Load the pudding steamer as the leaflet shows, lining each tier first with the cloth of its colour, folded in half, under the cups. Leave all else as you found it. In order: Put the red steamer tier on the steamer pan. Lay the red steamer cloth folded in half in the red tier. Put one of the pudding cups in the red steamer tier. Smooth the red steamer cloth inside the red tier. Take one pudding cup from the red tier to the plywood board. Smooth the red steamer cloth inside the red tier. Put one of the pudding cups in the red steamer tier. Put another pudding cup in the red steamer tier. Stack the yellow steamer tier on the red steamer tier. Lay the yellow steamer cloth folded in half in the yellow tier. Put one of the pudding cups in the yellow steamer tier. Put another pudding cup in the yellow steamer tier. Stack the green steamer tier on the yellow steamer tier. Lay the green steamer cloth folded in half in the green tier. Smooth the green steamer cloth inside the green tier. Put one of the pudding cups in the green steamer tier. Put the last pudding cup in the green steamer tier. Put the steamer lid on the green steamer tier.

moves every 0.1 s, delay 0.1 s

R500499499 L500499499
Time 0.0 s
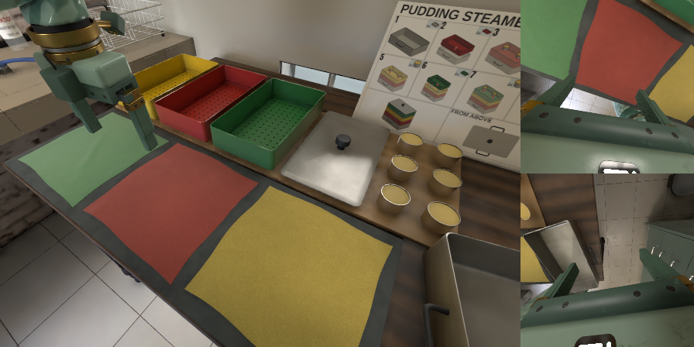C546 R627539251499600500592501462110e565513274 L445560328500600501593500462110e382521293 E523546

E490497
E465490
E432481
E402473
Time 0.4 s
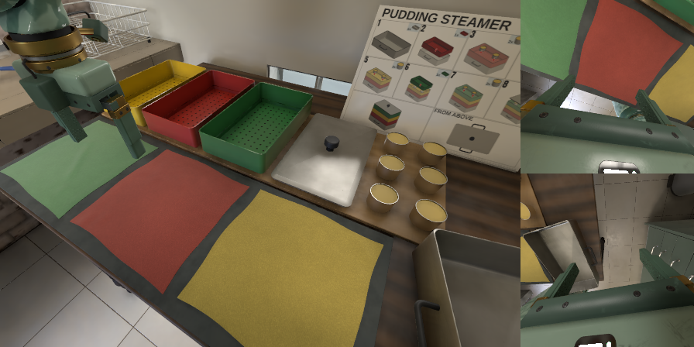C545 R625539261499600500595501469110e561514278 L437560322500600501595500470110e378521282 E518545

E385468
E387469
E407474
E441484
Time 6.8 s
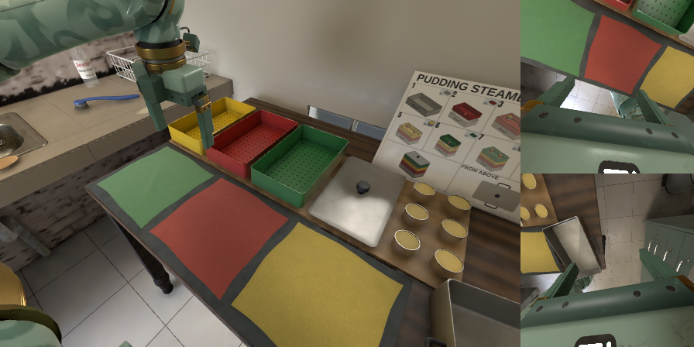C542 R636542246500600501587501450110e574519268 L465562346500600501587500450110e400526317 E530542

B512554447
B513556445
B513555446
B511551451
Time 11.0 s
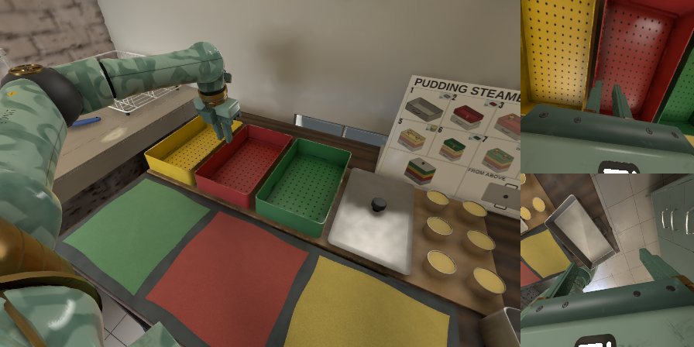C542 R637542228499600500579501439110e579519257 L476597394508598515587500451019e419539334 E538542

L498513519503498499500
L499509513
L499504507
L500500502501500499500
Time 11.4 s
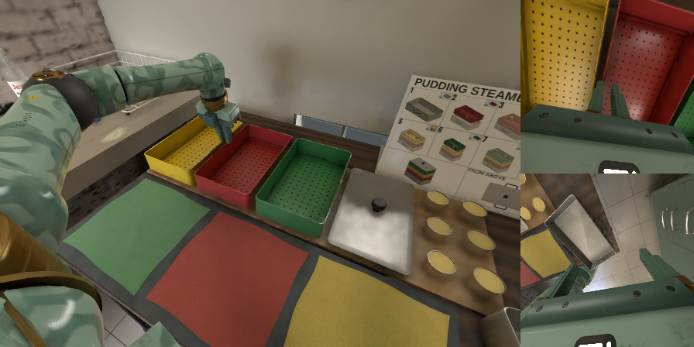C542 R637542228499600500579501439110e579519257 L475602402509598518588500453014e423542336 E538542

hold
hold
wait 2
L498502499
L497505499
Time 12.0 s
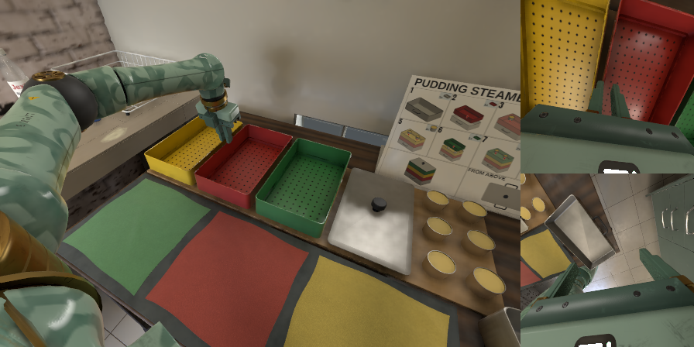C542 R637542228499600500579501439110e579519257 L475602402510598519588500453014e423542336 E538542

L497508500
L498510500
L499511500
L499511499
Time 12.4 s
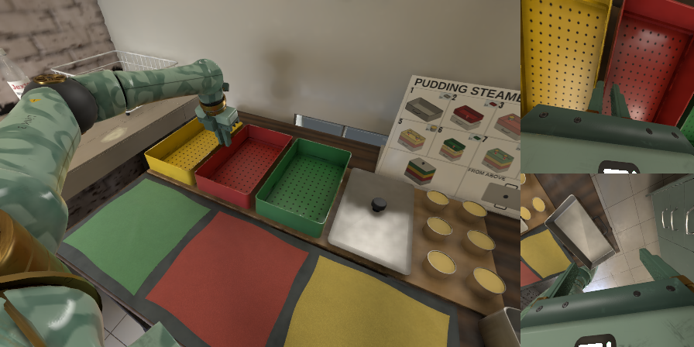C542 R637542228499600500579501439110e579519257 L474606402510598519588500453014e422543336 E538542

L500511499
L501511499
L502511498
L502510498
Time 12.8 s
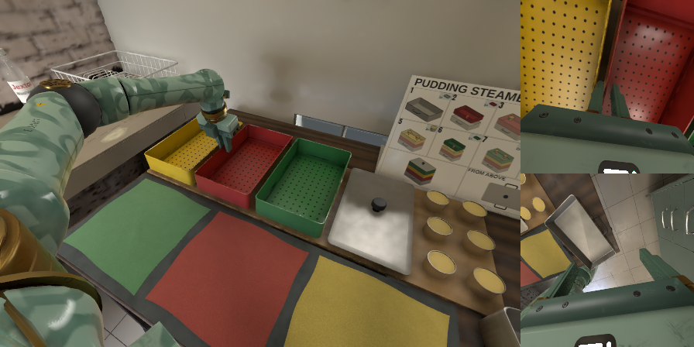C542 R637542228499600500579501439110e579519257 L474611402510598518588500453014e423545336 E538542

L501509499e502500501
L500509499
L500506500
L500504500
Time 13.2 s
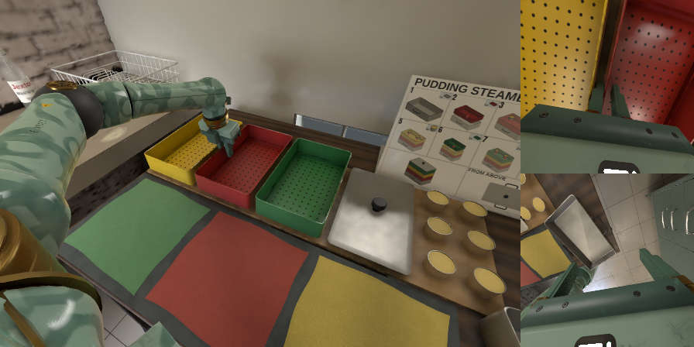C542 R637542227499600500579501439110e579518257 L475615402510598519588500453015e424546336 E538542

L500502500
hold
hold
hold
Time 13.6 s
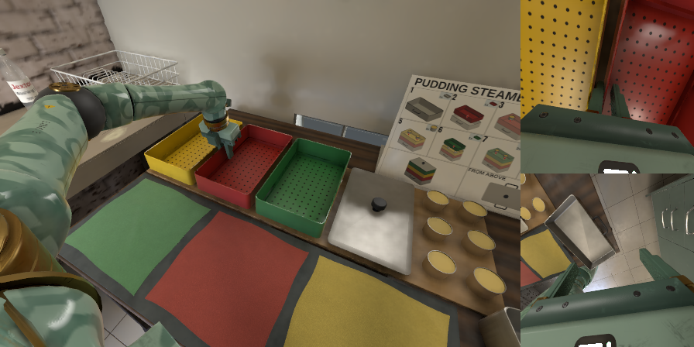C542 R637542227499600500579501439110e579518257 L475617402510598519588500453014e424547337 E538542

hold
hold
L499499499
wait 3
L500499499500500500486
hold
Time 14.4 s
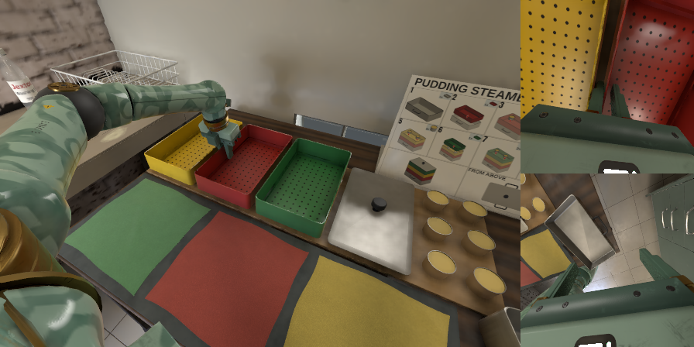C542 R637542227499600500579501439110e579518257 L474617402510598519588500453014e424546336 E538542

hold
hold
L500496500
L499491500
L499484500
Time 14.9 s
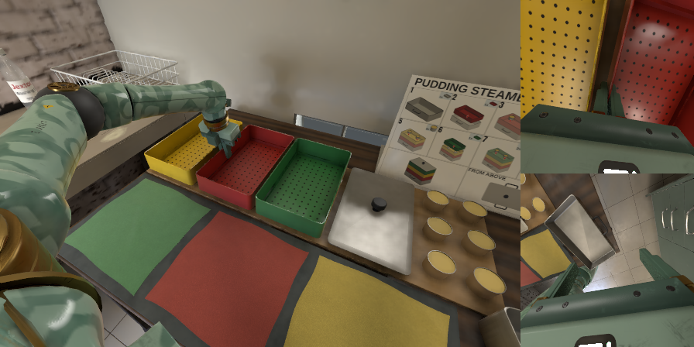C542 R637542227499600500579501439110e579518257 L474617401509598519588500453003e424546336 E538542

L499478499
L499474499
L499474498
L499475497
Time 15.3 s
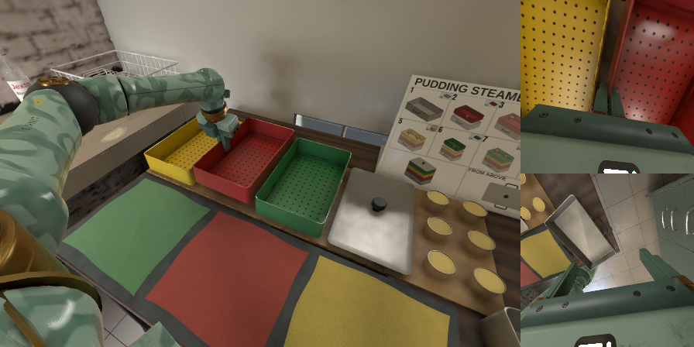C542 R637542227499600500579501439110e579518257 L474608402509598519588501453003e422544336 E538542

L498475497
L498476498
L499478498
L500482498
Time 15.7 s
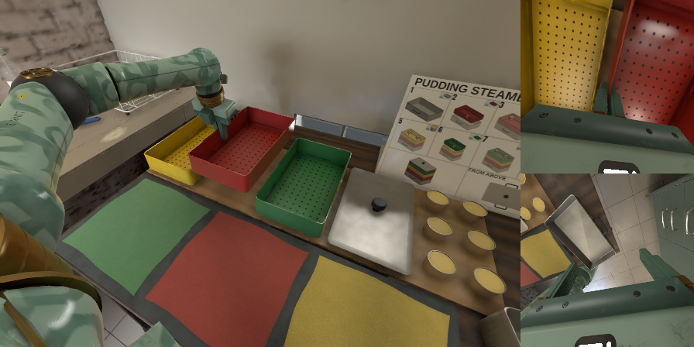C542 R637542227499600500579501439110e579518257 L473598401509598519588501453003e420541335 E538542

L500487498
L500491498
hold
L499498499
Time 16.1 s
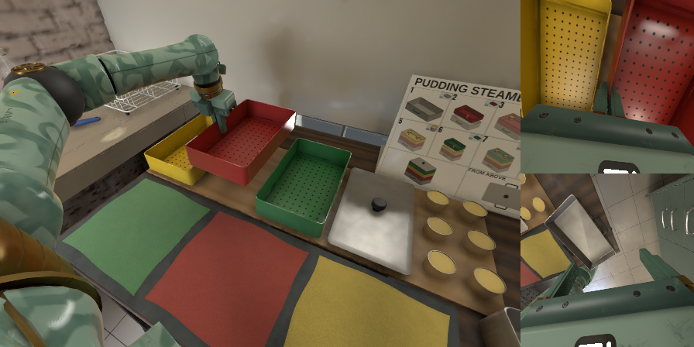C542 R637542227499600500579501439110e579518257 L473592400509598519588501453003e420539335 E538542

hold
hold
L500498499 B500497498
B498489493
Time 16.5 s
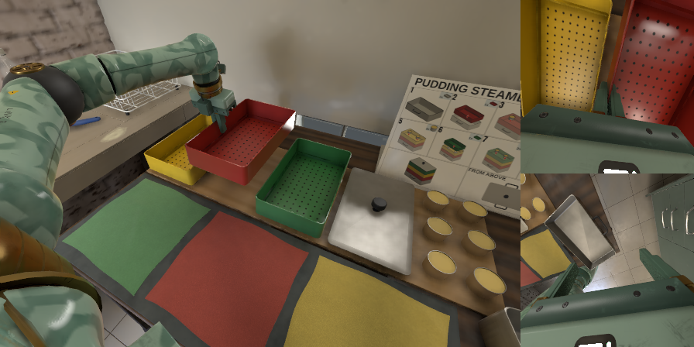C542 R637542227499600500579501439110e579518257 L473592400509598519588501453003e419539335 E538542

L502497498499500499500 B496477486
B495465478
B494456472
B492450469
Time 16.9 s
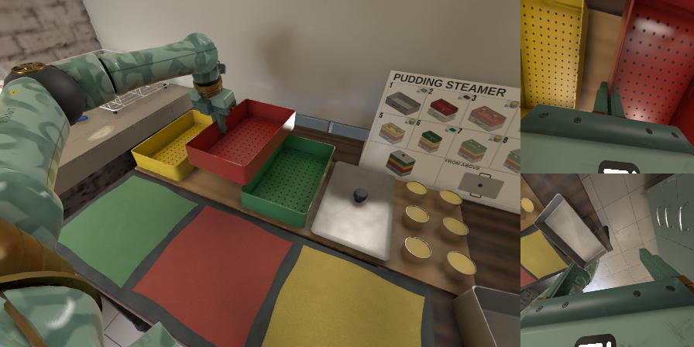C542 R637541227500600500579500439110e580519256 L473592400510598518588500453003e420539335 E538542

B491446467
B491445466
B492447467
B493453471
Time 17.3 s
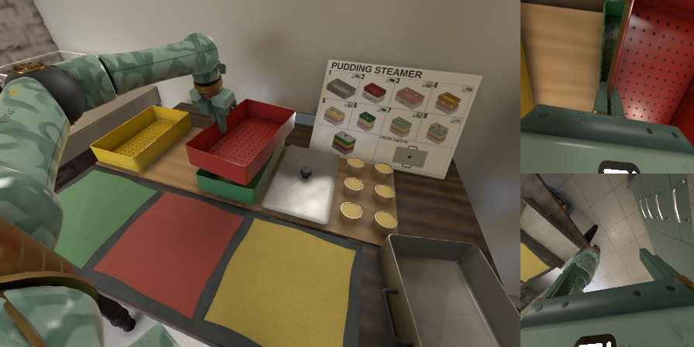C542 R637542227499600500579501439110e579518257 L473592400509598518588500453003e420539335 E538542

B494462476
L497499500500500498500 B496472482
B498484490
hold
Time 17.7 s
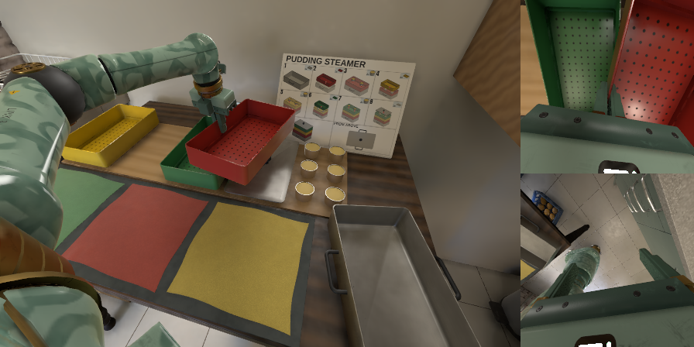C542 R637542228499600501579501439110e579518257 L473592400510598519588500453003e419539335 E538542

hold
hold
hold
hold
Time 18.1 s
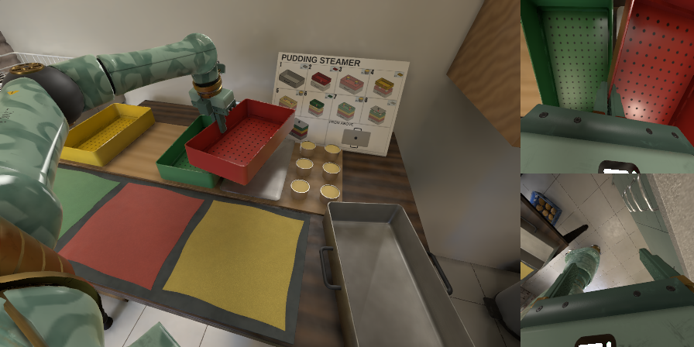C542 R637541227499600500579501439110e579518256 L473592400510598518588500453003e420539334 E538542

hold
hold
hold
hold
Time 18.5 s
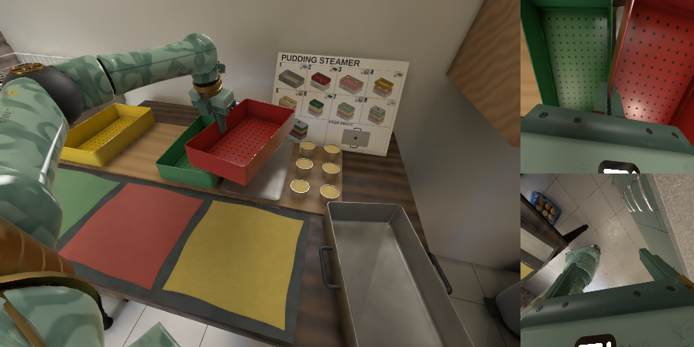C542 R637542227499600500579501439110e579518257 L473592400510598519588500453003e419539335 E538542

E493503
E471512
E439525
E409538
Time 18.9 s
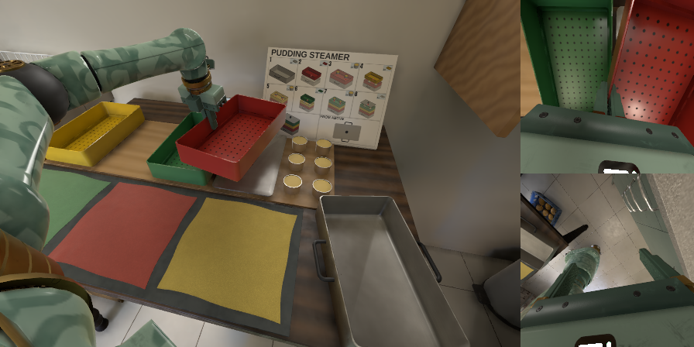C544 R637541237499600500583501444110e577518262 L461592398509598519591500459003e412538329 E534544

E392545
E395544
E417534
L500498499
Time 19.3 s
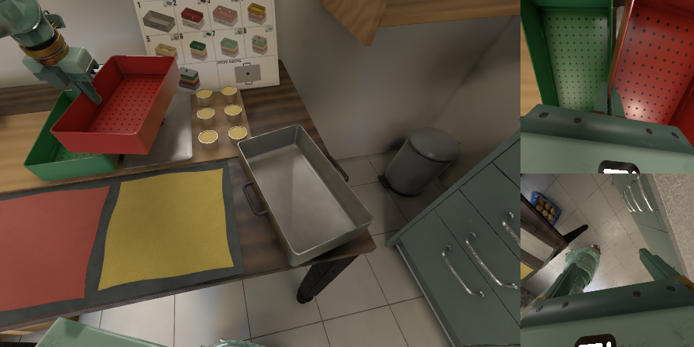C554 R621537296499600500599501485110e556514293 L393588367500598521600500502003e378535284 E509554

hold
hold
hold
hold
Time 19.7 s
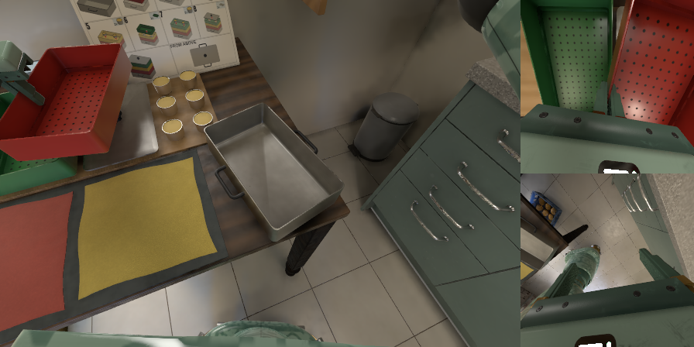C557 R612537310499600500600501496110e548513300 L378587354497598521599500514003e373534270 E502557

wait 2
L509498496500499499500
L519498493500498499500
L529497489500497499500
L536497486500496499500
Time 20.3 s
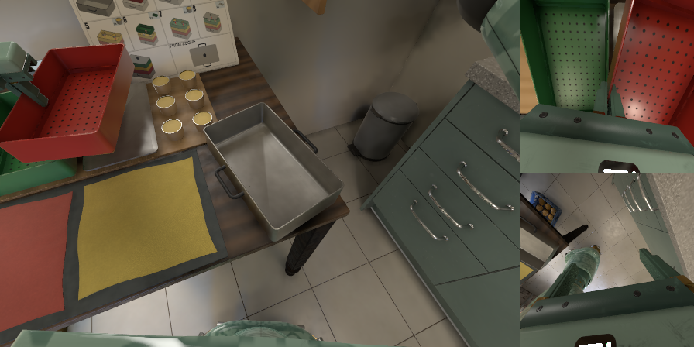C557 R612537310499600500600501496110e548513300 L382587353497598521599500516003e373534269 E502557

L539497485500495499500
L540497485500496498500
L541497485500496498500
L541498486500496498500
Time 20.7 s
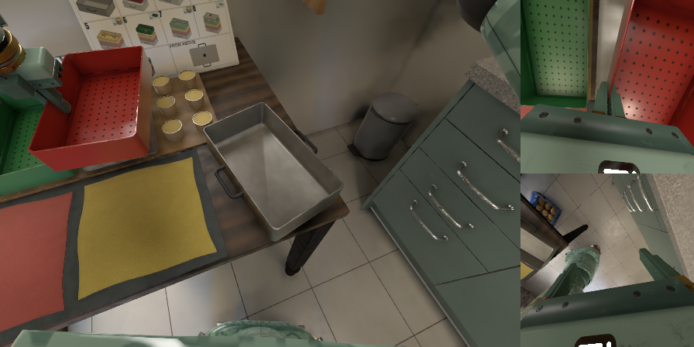C557 R612537310499600500600501496110e548513300 L398587347495598521597500523003e372533268 E502557

L540498486500496498500
L539497485500496499500
L540497485500496499500e509491513
L540497486500495498500
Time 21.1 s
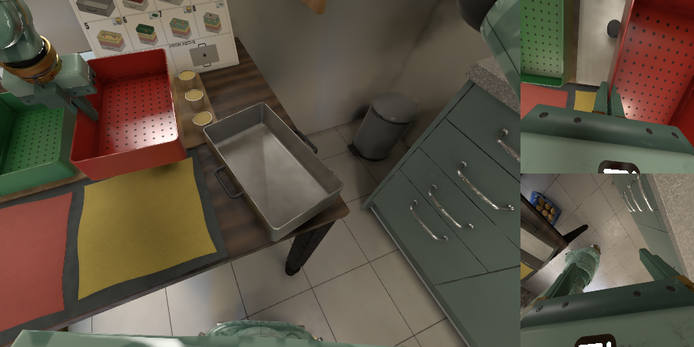C557 R612537310499600500600501496110e548513300 L416586341494598521595500530003e374532272 E502557

L540497486500495498500
L539497485500496499500
L539497485500496499500
L539497486500496498500
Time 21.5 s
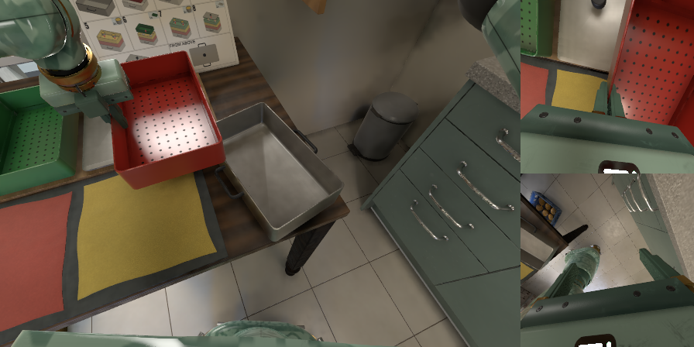C557 R612536310499600500600501496110e548513300 L434586335492598520593499538003e380527279 E502557

L539498486500496498500
L540498485500496499500
L540497485500496499500
L539497486500496499500
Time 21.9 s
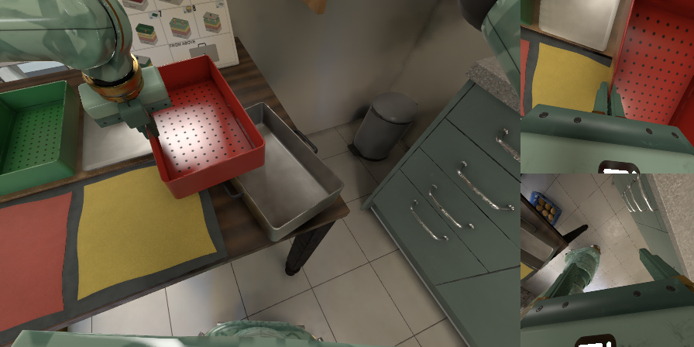C557 R612536310499600500600501496110e548513300 L451585328491598519589499545003e390523289 E502557

L539497486501496498500
L539498486501496498500
L538500486500496499500
L537504487500497499500
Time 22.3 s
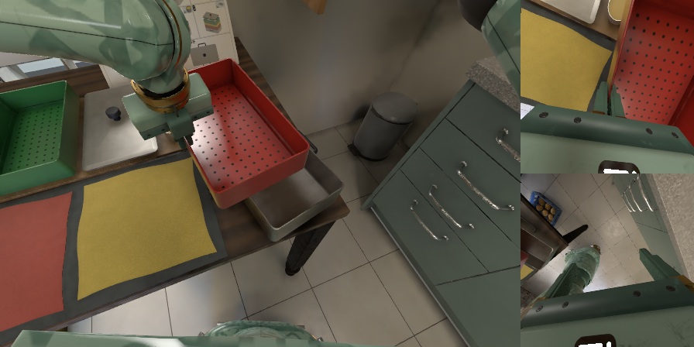C557 R612536310499600500600501496110e548513300 L469585322491598519586498551003e404518297 E502557

L534507490
L528509492501500498500
L521509494
L515507495
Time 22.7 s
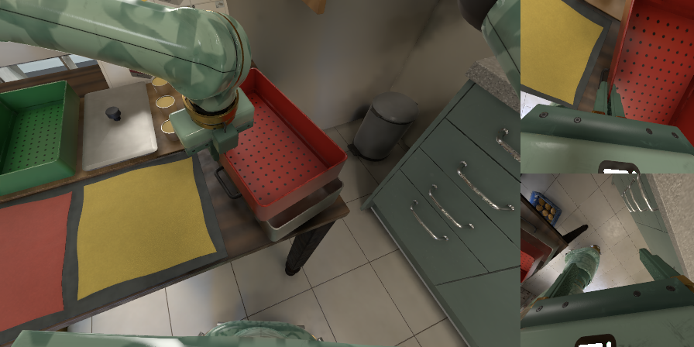C557 R612536310499600500600501496110e548513300 L484589318490598518584499554003e419516303 E502557

L508503497
hold
hold
L500499500
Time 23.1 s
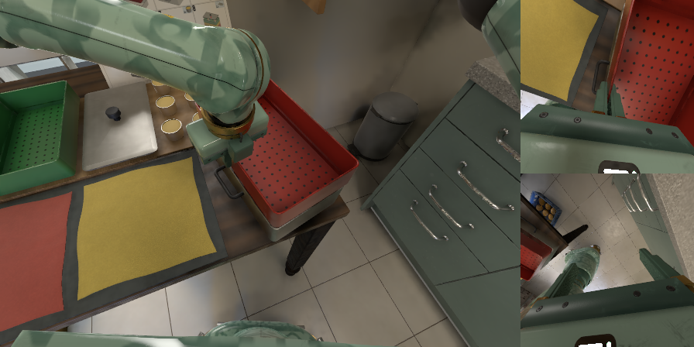C557 R612536310499600500600501496110e548513300 L488591316491598518584498554003e423518304 E502557

L500501500
L500503501
L500505501501499499500
L501505500
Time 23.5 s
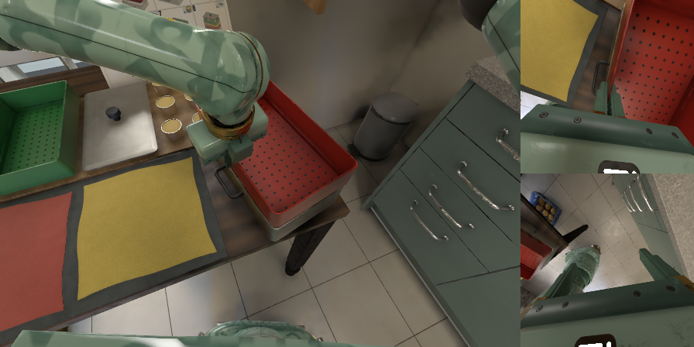C557 R612536310499600500600501496110e548513300 L488592317491598518584498554003e423518305 E502557

L501505499
L500504499e500508501
L500503499
L500502500
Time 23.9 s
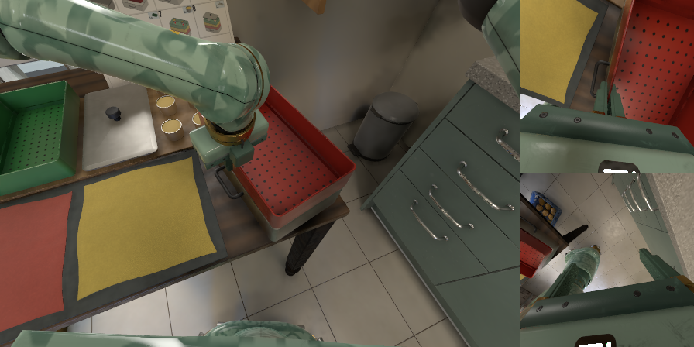C557 R612537310499600500600501496110e548513300 L488595317490598519584498554003e423521305 E502557

L500502500
hold
hold
hold
